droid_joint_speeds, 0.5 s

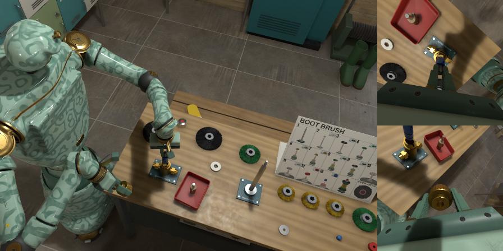R joints 59 48 -63 140 74 -112 -128, 437 -155 956, 57 14 -81, 74 -51 43, 52. L joints 75 10 -61 81 116 -140 -133, 523 40 946, 0 0 -100, -93 -37 0, 10. Torso joints 306. Base. Camera 741 -520 1994, -13 56 -82, 95 31 6

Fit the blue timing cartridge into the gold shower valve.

[0.00, 0.00, 0.00, 0.00, 0.00, 0.00, 0.00, 0.62, -0.09, 0.01, -0.09, 0.21, -0.31, 0.03, 0.09, 1.00, 0.000, 0.000, 0.000, 0.000]
